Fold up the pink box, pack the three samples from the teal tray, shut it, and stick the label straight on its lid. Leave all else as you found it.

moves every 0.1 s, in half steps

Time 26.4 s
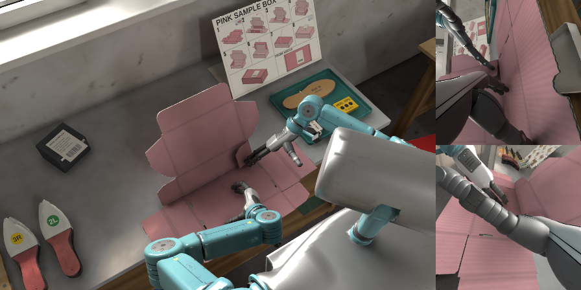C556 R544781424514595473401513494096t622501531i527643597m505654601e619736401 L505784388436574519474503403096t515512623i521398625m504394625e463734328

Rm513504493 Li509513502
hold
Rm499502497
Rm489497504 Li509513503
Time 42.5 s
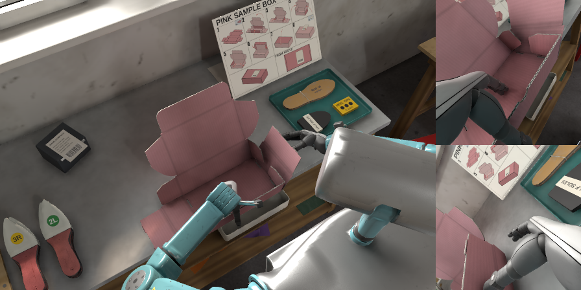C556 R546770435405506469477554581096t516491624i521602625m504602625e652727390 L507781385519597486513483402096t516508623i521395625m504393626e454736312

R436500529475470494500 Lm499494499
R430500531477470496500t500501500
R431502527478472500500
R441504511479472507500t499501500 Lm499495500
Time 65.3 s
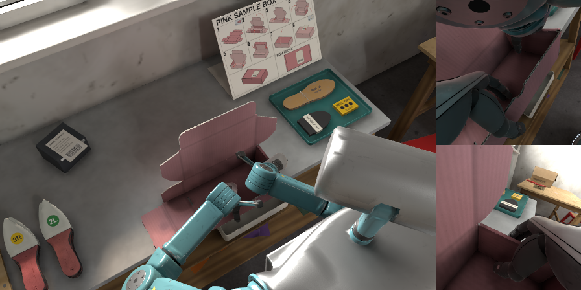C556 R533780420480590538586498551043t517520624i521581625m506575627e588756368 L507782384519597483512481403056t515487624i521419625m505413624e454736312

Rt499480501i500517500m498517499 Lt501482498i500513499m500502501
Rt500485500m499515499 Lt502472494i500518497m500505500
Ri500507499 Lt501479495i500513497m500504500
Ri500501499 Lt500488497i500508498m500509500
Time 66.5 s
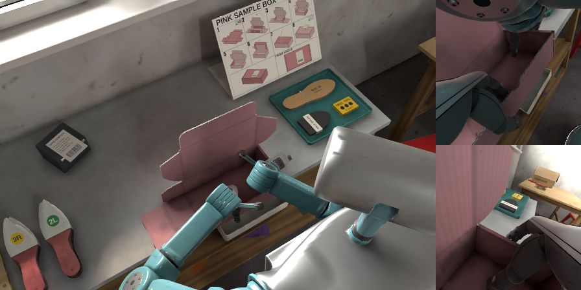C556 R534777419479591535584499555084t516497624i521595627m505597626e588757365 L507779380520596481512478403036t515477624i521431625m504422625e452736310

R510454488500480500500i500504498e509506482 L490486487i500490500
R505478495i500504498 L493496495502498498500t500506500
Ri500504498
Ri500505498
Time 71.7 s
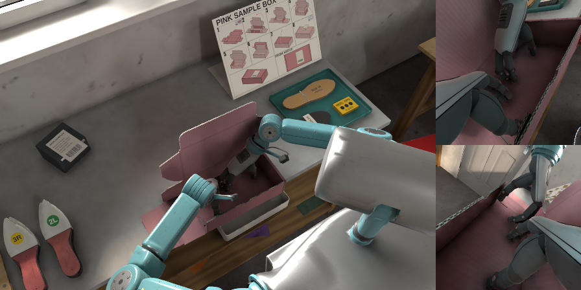C556 R511784409501600493409498458083t516498625i521596627m504596625e599731406 L493780386519596478508476403048t516484625i521421625m504421625e447730310

Rt499506501i500503499m500499501 L461498508505488495500
Rt499505501i500502500 L427496512513478490500t500503500
Rt499508501i500501500m499498501 L410498494517474489500
Rt500512501i500499500m499497500 L411496476518478489500t499501500
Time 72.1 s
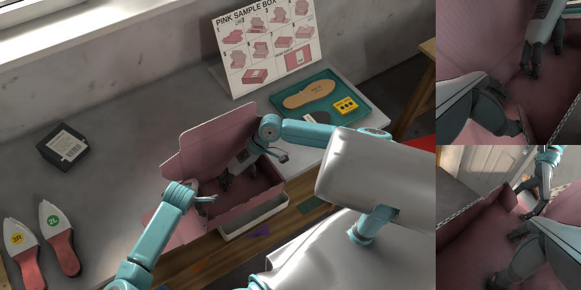C556 R511784409501600493409498458084t516497625i521598627m505595625e599731406 L479779386528596490521484404050t516486625i521421625m504421625e443729302

Rt500513501 L419496462519496493500
L424496455518518499500
Rt500511501 L426498455517530503500
Rt500509501i500502500m500498501 L424498457519532503500e472448442
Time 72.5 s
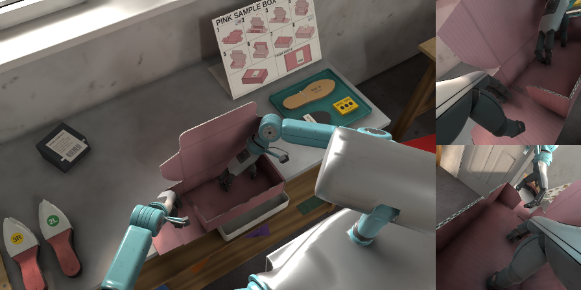C556 R511784409501600493409498458082t516498625i521595627m504595624e599731406 L463778377528596499508497400050t515486625i521421625m504421625e437722285

Rt500507501 L415500477520532501500e478454465
Rt500506501i500503500m500499501 L404502497520534499500
L409506525520534499500
Rt499508501i501500500m500499501 L427510560518532499500
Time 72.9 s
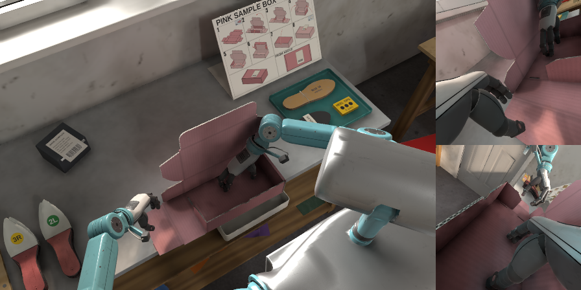C556 R511784409501600493409498458084t516497625i521597627m504595625e599731406 L444779378529595506485511402050t515486625i521421625m504421625e434717282

Rt500512501i500498501m500498501 L451514585516528497500
Rt500513501i500498500 L510510577510518498500
Ri500498500m500497500 L565506554
L563502526
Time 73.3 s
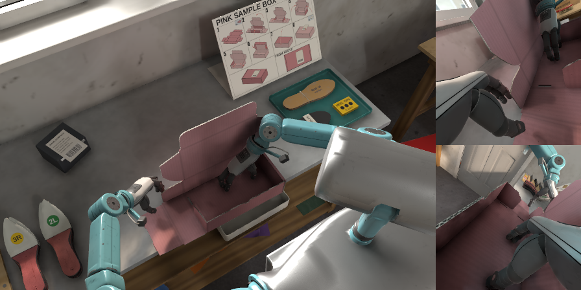C556 R511784410501600493409498458081t516498625i521594627m505595625e599731406 L449780392531595509474517405050t515486625i521421625m504421625e439724298

Rt499510501i500501500m499497500 L528500510
Rt499508501i500503500m499498501 L502502502
Rt499506501i500504500m499499501
Rt499505501i500503499
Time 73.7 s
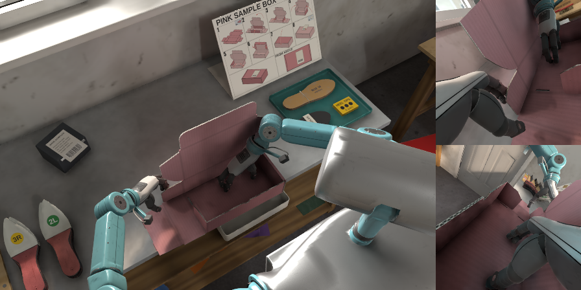C556 R511784409501600493409498458083t516498625i521597627m504594625e599731406 L451780393531595509474517405050t515486625i521421625m504421625e439724298

Rt499507501i500501500
hold
L496504503
Rt500509501
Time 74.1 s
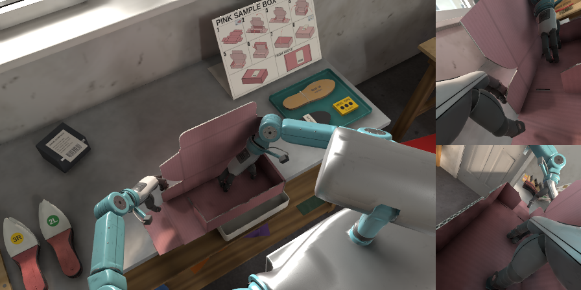C556 R511784409501600493409498458083t516498625i521598627m504594625e599731406 L450780393531595509474517405050t515486625i521421625m504421625e439724298

Rt500511501i500497501m500499501
Rt500512501
Rt500512501i500497501m500498501
Rt500514501i500498500m500497500
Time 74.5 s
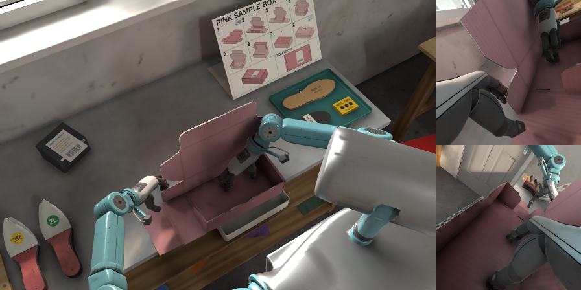C556 R511784410501600493409498458081t516498625i521595627m505595625e599731406 L450780393531595509474517405050t515486625i521421625m504421625e439724298

Ri500498500 L504500489501502504500
Ri500499500 L517500465502508512500e484484462
Rt499511501i500501500m499497501 L532500448501514520500
Rt499510501i500502500m499498501 L549498450502518524500
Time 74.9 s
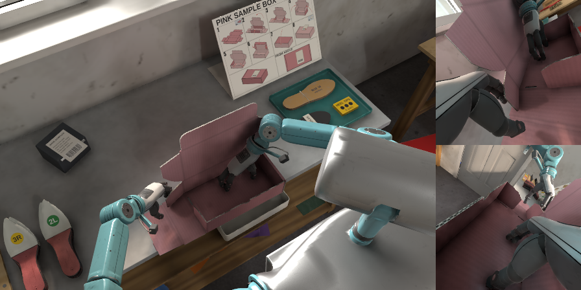C556 R511784410501600493409498458081t516499625i521594627m505595625e599731406 L455780385521597508466515407051t515486625i521419625m504421625e437721292

Rt499508501i500503500 L563500464502520528500
L572502484504520528500i501502500
Rt500509501 L572502509506518527500
Rt500512501i500499500m500498500 L568502530508518527500
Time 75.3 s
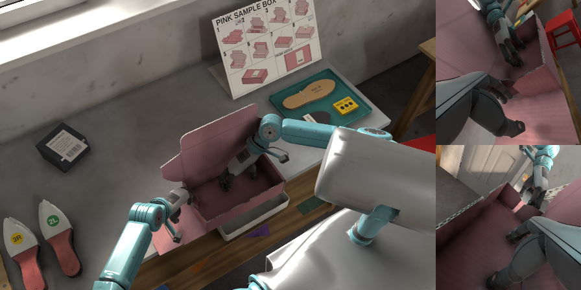C556 R511784409501600493409498458081t516498625i521595627m504594625e599731406 L468780383502599511452510413050t515486625i521421625m504421625e436720290

Rt500513501i500499500 L556504548512518524500
L540506560512516522500
L521506555509512519500
L509504531
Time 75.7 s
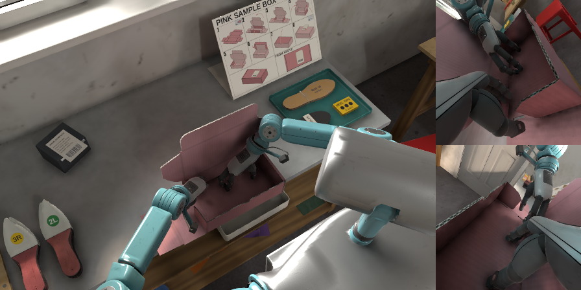C556 R511784410501600493409498458079t516499625i521591628m505595625e599731406 L476781394489598518442509419050t515486625i522421625m504421625e440725300

L502502510503502504500
Lm500498500
hold
hold
L492500487497496494500
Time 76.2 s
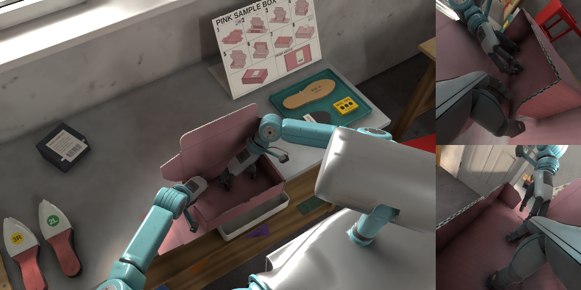C556 R511784410501600494409498458079t516499625i521591628m504595625e599731406 L476781394488597519441509420049t515486625i522421625m504422625e440725301

L479498459492490485500m500497500
L462496439486486476500
L444496442485482472500
L439498449487488484500
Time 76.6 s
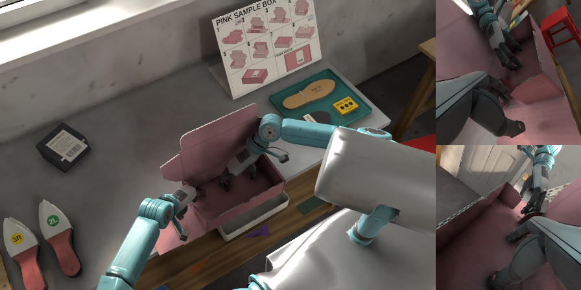C556 R511784410501600494409498458079t516499625i521591628m504595625e599731406 L469780384501599511450510414051t515486625i522421625m504419625e436721291

L448500443492506513500m500501500
L465502435496520537500
L474504429497524547500
Rt500511501i500504499 L487506421501522546500m500501500
